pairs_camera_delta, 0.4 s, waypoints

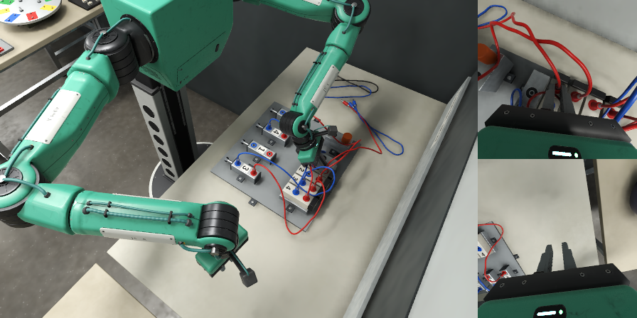R -32 240 736, 3 57 82, -69 61 -40, 20. L 283 28 1047, 56 63 54, -35 77 -53, 11. Base. Camera 956, -1 -57 -82

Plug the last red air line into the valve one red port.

R: position x=+1 y=+0 z=+0 rotation rx=+0.0 ry=-0.1 rz=+0.0 | L: position x=+0 y=+2 z=+3 rotation rx=+0.9 ry=-1.5 rz=+1.0 grip=-11 | base forward=+0 left=+0 turn_left=+0.0
